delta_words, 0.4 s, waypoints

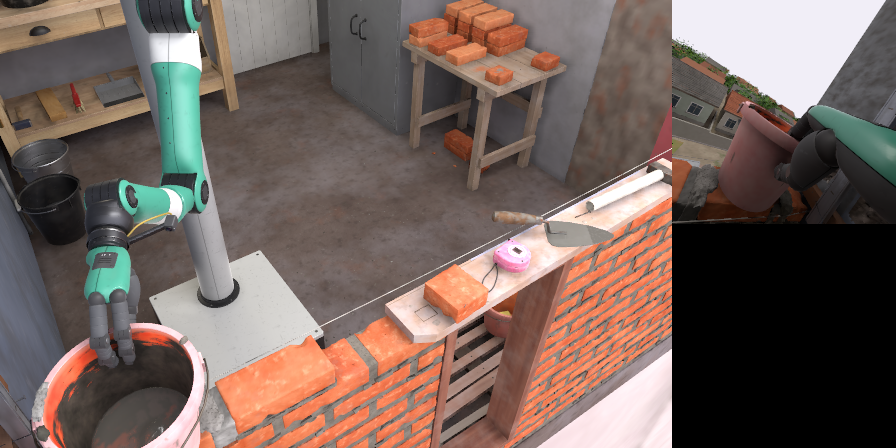R -355 712 537, 9 81 -58, 11 -58 -80, 5, tips 23 43 153, 30 67 153, 5 71 155. Camera 910, -2 65 76, 100 3 0

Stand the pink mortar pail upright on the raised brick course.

R down 4 away 1 tipaway 0 open 10t500493500i500506500m500505499
